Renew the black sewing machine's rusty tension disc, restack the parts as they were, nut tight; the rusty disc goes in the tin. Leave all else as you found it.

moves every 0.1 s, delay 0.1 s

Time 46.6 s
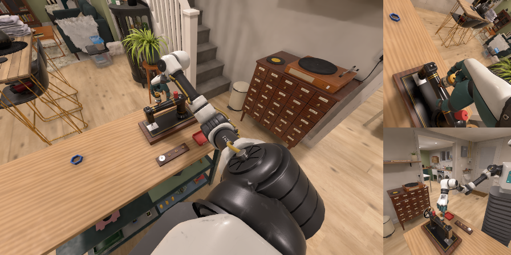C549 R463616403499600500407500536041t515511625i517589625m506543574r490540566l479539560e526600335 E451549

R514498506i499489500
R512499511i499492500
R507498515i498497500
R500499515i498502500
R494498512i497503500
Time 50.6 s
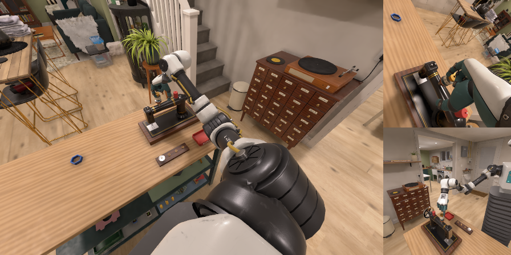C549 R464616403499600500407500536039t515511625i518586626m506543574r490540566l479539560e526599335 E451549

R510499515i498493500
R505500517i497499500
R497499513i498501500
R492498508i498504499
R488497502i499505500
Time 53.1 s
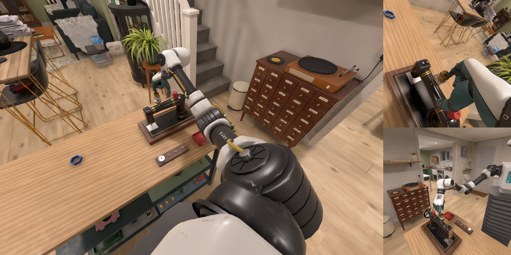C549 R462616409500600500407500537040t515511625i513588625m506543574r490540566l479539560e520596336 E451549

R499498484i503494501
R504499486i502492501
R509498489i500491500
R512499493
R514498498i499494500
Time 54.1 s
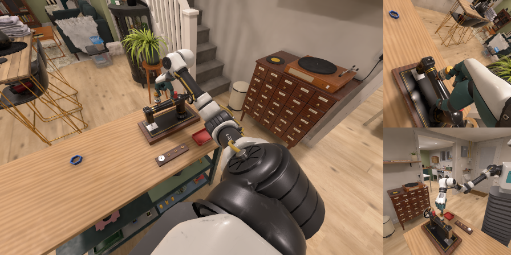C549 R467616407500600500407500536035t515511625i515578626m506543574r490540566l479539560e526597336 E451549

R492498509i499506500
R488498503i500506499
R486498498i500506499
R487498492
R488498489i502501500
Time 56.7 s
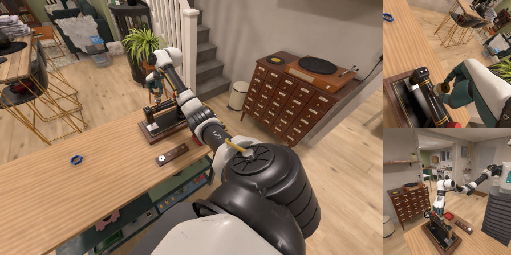C549 R455616410500600500407500536012t515527624i515564625m506544572r490540564l479539558e511594336 E451549

R501493498m500500497r500500497
R501493498m500500497r500500497l500500498
R500494498m500500497r500500497l500500498
hold
Rm500500497r500501497l500501498
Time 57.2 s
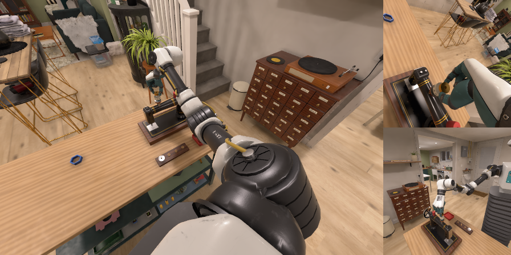C549 R455614410500600500407500537012t515527624i515564625m506544567r490540559l479540554e511593336 E451549

hold
Rm500500497l500501498
R500496498m500501498r499501499
R500492498
R501486498
R501482498r500502499l500501500
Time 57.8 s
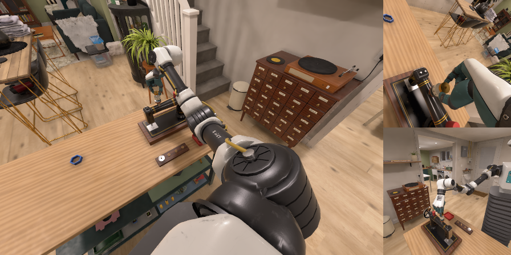C549 R455614410500600500407500536012t515527624i515564625m506545563r490542556l478541551e511593336 E451549

R501480497
R506481490500504500500
R512483481500508500500
R519495473500514500500
R521507470500517500500
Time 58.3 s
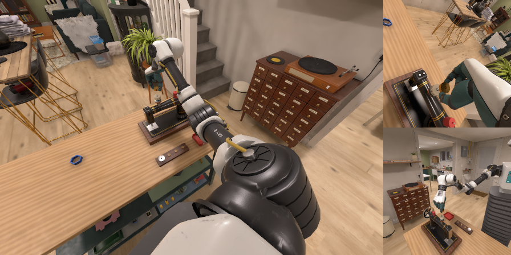C549 R457606407500600500409500541013t515527624i515564625m506545563r490543556l478542551e514594337 E451549

R519518472500519500500
R516522476500520500500
R512526482499520500500
R510528486499520500500
R509529489499520500500
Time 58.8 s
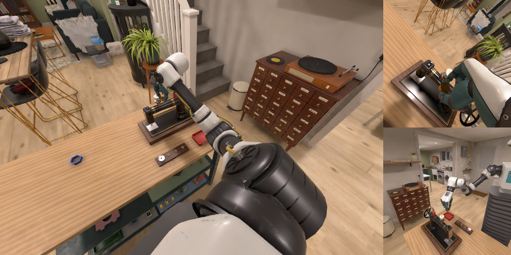C549 R465614396500600500426499567013t515527624i515564625m506545563r490543556l478542551e529607329 E451549

R509529491500520500500
R508529491500520499500
R507528491500520499500
R507528492500520499500
R507529492500520500500
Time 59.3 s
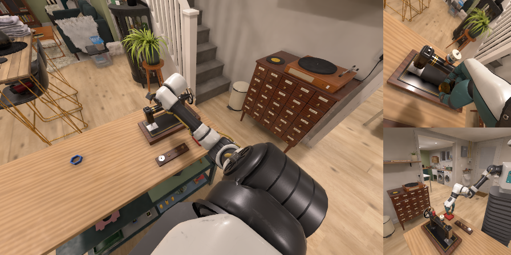C549 R470629392500600500452500588013t515527624i515564625m506545563r490543556l478542551e531616318 E451549

R507529492500520500500
R507529492500520500500
R508530492500520499500
R508530492500520499500
R508532491500520500500
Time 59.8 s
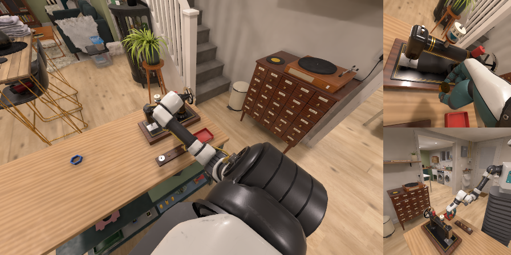C549 R473644389499600499484500599013t515527624i515564625m506545563r490543556l478542551e527624308 E451549

R508532491501520500500
R509535491501520500500
R509537491500519499500
R507541492500515500500
R505542493500510500500
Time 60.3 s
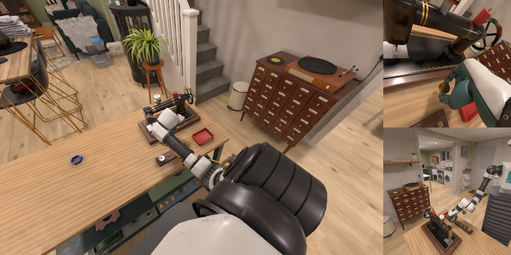C549 R478661385500600500518500598013t515527624i515564625m506545563r490543556l478542551e524628299 E451549

R503536496500505500500
R502525498
R500512499
hold
hold
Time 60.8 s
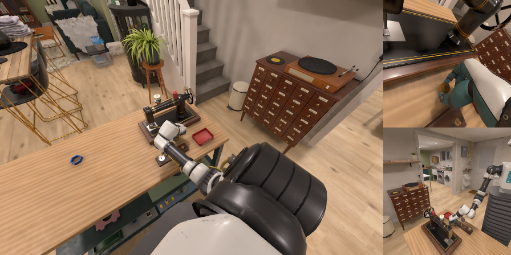C549 R479677384500600500527500596013t515527624i515564625m506545563r490543556l478542551e522629295 E451549

hold
hold
hold
R500498500
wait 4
R500500499
R500503500
R500504500
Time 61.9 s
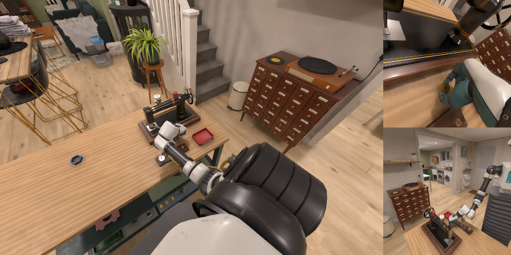C549 R479677384500600500527500596013t515527624i515564625m506545563r490543556l478542551e522629295 E451549

R500504500
R500502499
hold
R500498499
hold
hold
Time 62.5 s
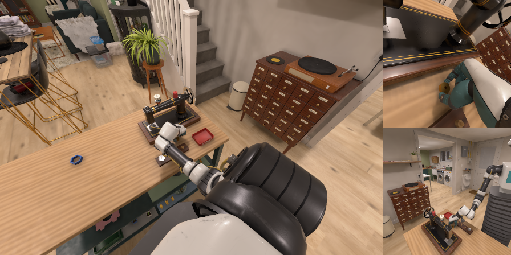C549 R479678384500600500527500596013t515526624i515563625m506545563r490543556l478542551e522629296 E451549

hold
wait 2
R499498499t500504500i501495499
R499497499t500499500i500499500
R499496499t500498500i500502500
R500493499t500496500i500504500
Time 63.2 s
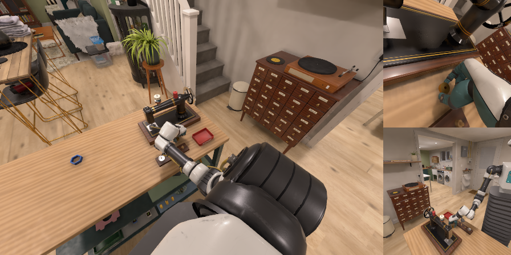C549 R479678384500600500527500596014t515525624i515564626m506545563r490543556l478542551e522629295 E451549

R500486499t500490500i500514500m500500502r500499502l500499501
R500476499t500490500m500499505r500496504l501498505
R498463501502502504500t500495500m500500506r500499505l500499503
R497452504504503509500t500499500m500500506r500499503l501499505
R495449508506505514500m500500506r500501504l501499504
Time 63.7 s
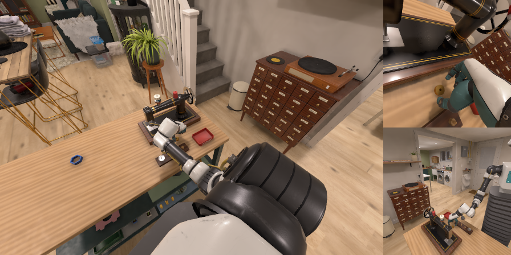C549 R479668385496600501528500596031t515515624i515578626m506544569r490541560l478540555e524629297 E451549

R493452510507505516500
R491455512508506517500r500501503l500499502
R490458512508506517500m500500501r500500502
R489459513508506518500l500500501
R490461512507506517500r500499501
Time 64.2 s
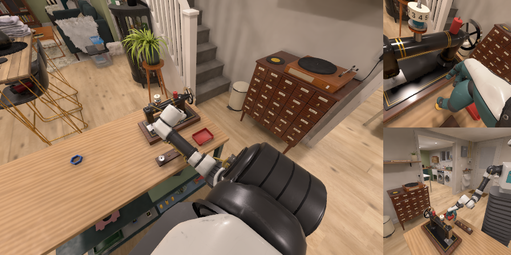C549 R475648390473595513537497593031t515515624i515578626m506544574r490541564l478539559e529627301 E451549

R490460513507506517500r500499501
R489460513508506517500
R487460515508506517500
R483462518508506517500
R476470524507505515500
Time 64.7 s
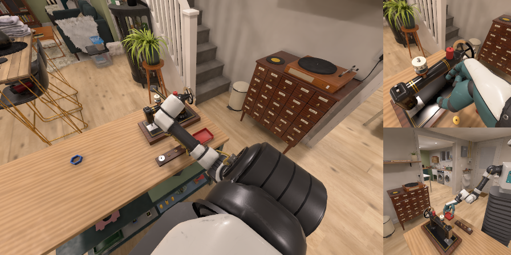C549 R468629397450582528546498589031t515515624i515578626m506544574r490540566l478539559e530624307 E451549

R471483527505503511500
R474494524
R480498517501501502500
R490500508
R496499501
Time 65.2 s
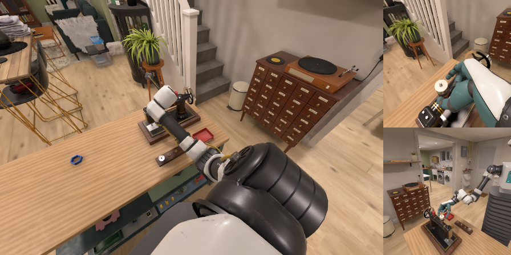C549 R457621409439571536551500586031t515515624i515578626m506544574r490540566l478539559e519621312 E451549

hold
hold
hold
hold
R500498499t500506500i500493499
Rt500512500i500487499
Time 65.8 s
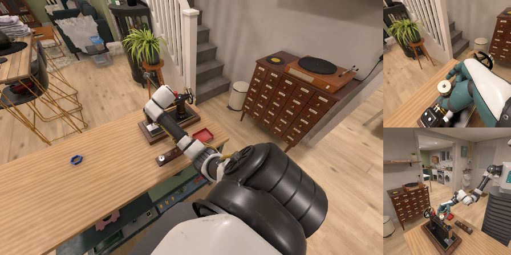C549 R456621410439571536551500586031t515515624i515578626m506544574r490540566l478539559e517620312 E451549

R500499499i500488500
Rt500501500i500499500
Rt500503499i500496499m500500498r500500499l501500499
Ri501496499m500500497r500500497l501500497
R500497499t500505499i500495499m500500497
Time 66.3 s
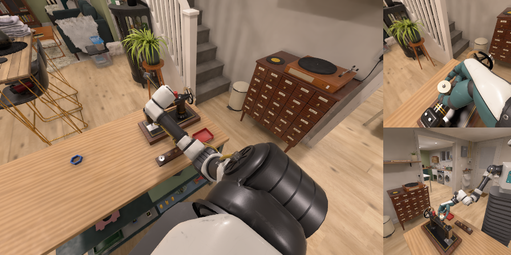C549 R456621410439571536551500586018t515523624i515569625m506544573r490540565l479539559e517620312 E451549

R500490498m500500497r500500497l500500497
R500482498i500495499m500500497r500500497l500500498
R500476499t501505499i501495499m500500497l500501498
R500475499m500500497r500501498
R500475498
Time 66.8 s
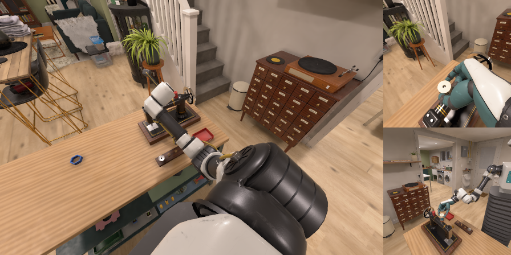C549 R456615410439571536551500586017t515524624i515568625m507544568r490540560l479540555e516619314 E451549

R501475496
R507477489
R514484479500499500500
R521499466500496500500
R523516456500492500500
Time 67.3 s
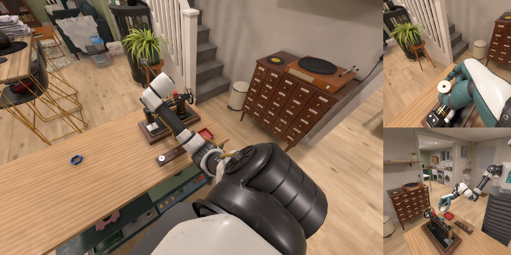C549 R458607406439571536551500586016t515524624i515568625m507544566r490541560l479540554e518618315 E451549

R520530453500489500500
R513537456500487500500
R507543459500486500500
R504544461500486500500
R504545462500486500500
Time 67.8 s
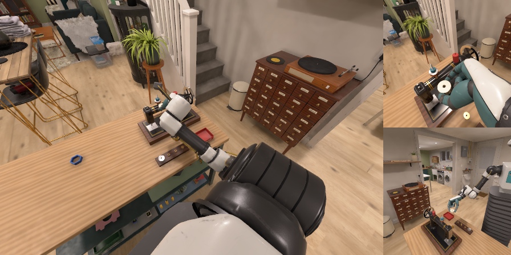C549 R466621386434571525535500594016t515524624i515568625m507544566r490541560l479540554e543625303 E451549

R504545462500486500500
R504546461500487500500
R503546461499487501500
R503546462499489501500
R503547464500490500500
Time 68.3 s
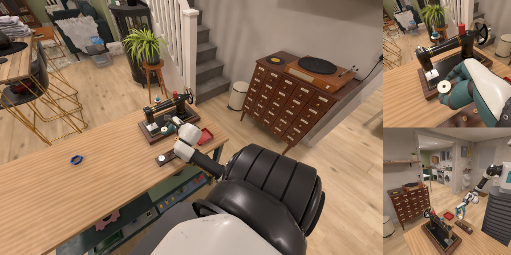C549 R468643367430571510514500599016t515524624i515568625m507544566r490541560l479540554e557626285 E451549

R502547470
R501546478
R500538487
R500527495
R500514499
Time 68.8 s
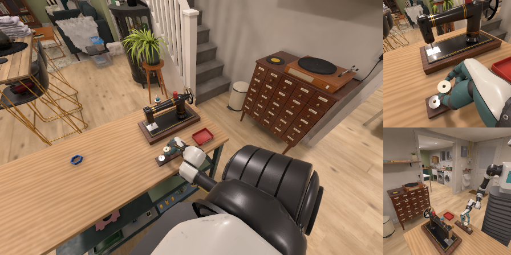C549 R470665354429571504505500600016t515524624i515568625m507544566r490541560l479540554e557629269 E451549

hold
hold
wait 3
R498499500
hold
R498499500t499505499r500501499l500500499
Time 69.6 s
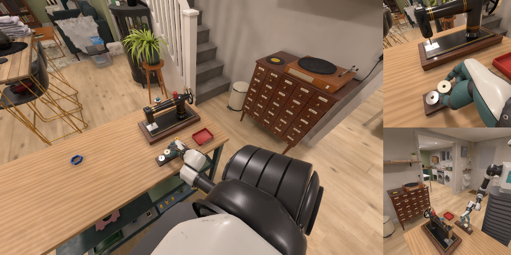C549 R470669354429571504505500600016t515524624i515568625m507544566r490541560l479540554e556629268 E451549

hold
hold
R500499500
R502500501
R504501501
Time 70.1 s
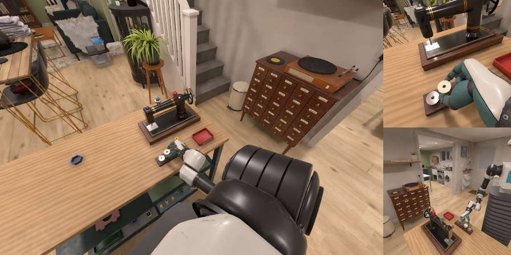C549 R470669354429571504505500600016t514525624i515568625m507544566r490542559l478540554e556629268 E451549

R504501501
R503502500
R501503500
R500505499
R499505499t501505500
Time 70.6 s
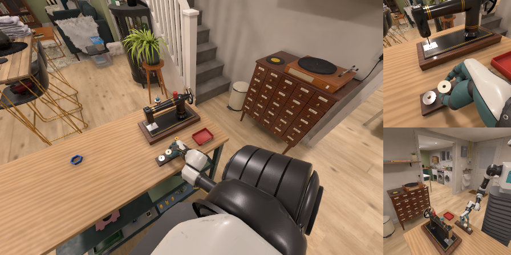C549 R471670355429571504505500600016t514525624i515568625m507544566r490542559l478540554e558628269 E451549

R499505499
R499504500
R499503500
hold
hold
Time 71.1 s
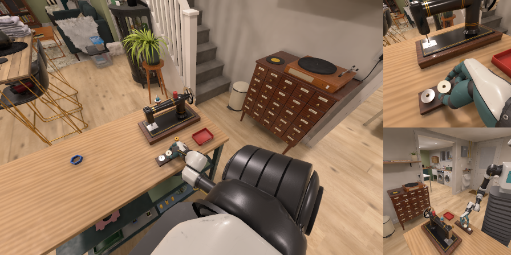C549 R472673355429570504505500600016t515525625i515568625m507544566r490542559l478540554e557629269 E451549

hold
Rt500502500i500497500
R499498500t500499500i500499500
R499497500t500498500i500502500
R499495500t500497500i500503500
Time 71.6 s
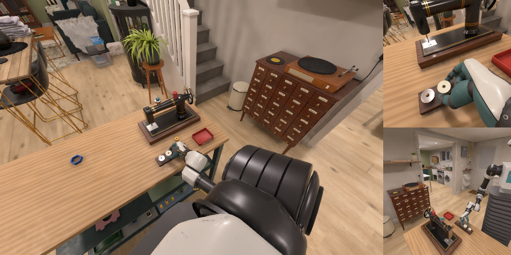C549 R472673355429571504505500600018t515523625i515568625m507544566r490542559l478540554e557629269 E451549

R499487500
R499477501m500500502r500500502l500500502
R498465506500502500500m500499505r500500503l501499503
R497456512500504500500i500501500m500500506r499500503l501498503
R495453524500508500500m500500505l501499503
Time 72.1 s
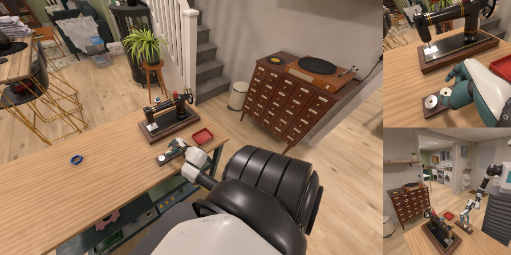C549 R471661357429570505508500600021t515521625i515571625m507543571r490542562l479539556e560627272 E451549

R494456533500510500500r500500502l500500502
R493460540500512500500r500500502
R493462542500513500500t500501500r500500502l500500502
R493464542500513500500m500500501
R493463543500514499500r500499501
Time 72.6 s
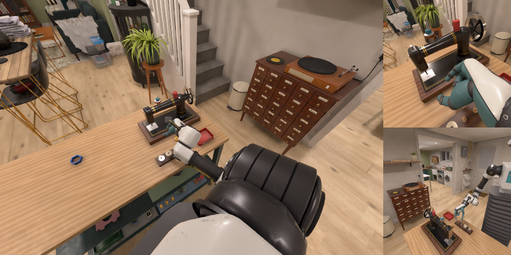C549 R469644374431570517525500597021t515521625i515572625m507544573r490542564l479539559e555627285 E451549

R493463543500514499500r500499501
R492463543500514500500
R490466544501512500500r500499501
R487469544501511500500
R480479541500509499500
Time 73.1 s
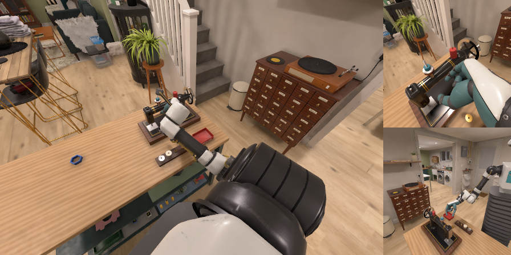C549 R466627395436570532545500590021t515522625i515572625m507543574r490540566l479539560e538626302 E451549

R474489536500506499500
R475497526500503500500
R482500516
R491500507
hold
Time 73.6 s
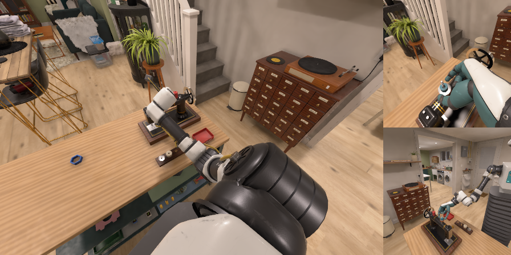C549 R456624410439571536551501586021t515522625i515572625m507543574r490540566l479539560e518621311 E451549

hold
hold
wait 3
R501498498
hold
hold
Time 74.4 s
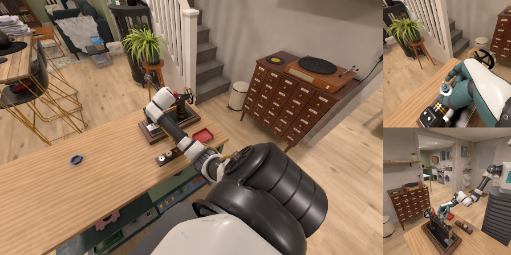C549 R456624410439571536551500586021t515522625i515572625m507543574r490540566l479539560e517621311 E451549

R501498498
hold
hold
Rt500513500i500488500
hold
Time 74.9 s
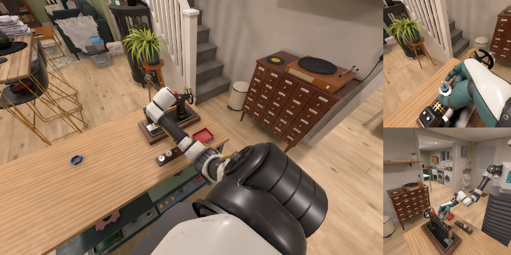C549 R456624410439571536551500586020t515522625i515572625m507543574r490540566l479539560e518621311 E451549

Rt500509500
Rt500506498i501495498m500500499r500500499l500500499
Rt500506498i501494498m500500497r500500497l501500497
Rt500508498i501493498
R500493498m500500497r500500497l501500497
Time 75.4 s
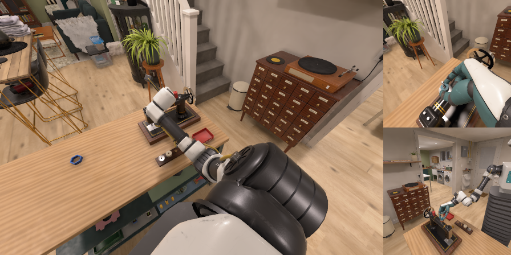C549 R456624410439571536551500586006t515532625i515562625m507544572r490540564l479539557e518621311 E451549

R500484498t501508498m500500497r500500497
R500475499m500500497l500501498
R500471499
R499470499m500500497r500501498l500501499
R500470498
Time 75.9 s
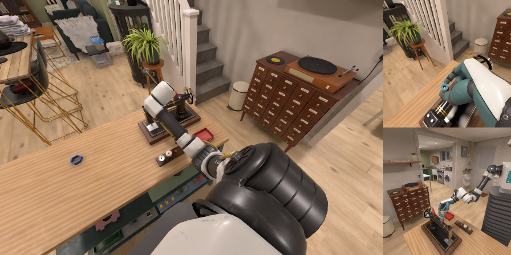C549 R456615410439570536551500586006t515532625i515562625m507544568r490540561l479540555e517619313 E451549

R503472493
R510478484
R518490473500498500500
R524506462500496500500
R525523458500494500500
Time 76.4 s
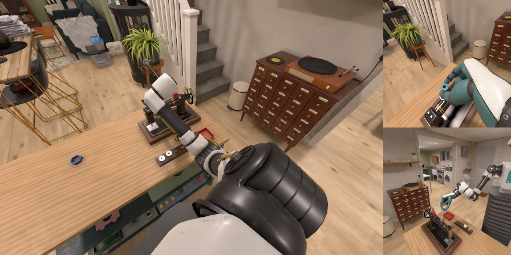C549 R461607403438571535550500587006t515533625i515562626m507544566r490541560l479540554e520619315 E451549

R523534458500493500500
R519540462500492500500
R515544464500492500500
R513546465500492500500
R513546466500492500500
